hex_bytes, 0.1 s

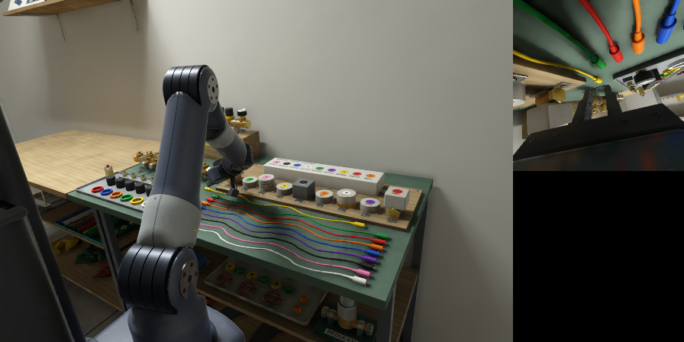R -189 454 1070, -52 60 61, -76 0 -64, 24. Base. Camera 1362, -3 37 93, 100 8 0

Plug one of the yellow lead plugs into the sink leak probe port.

7EE7FC843800800800C70800800800
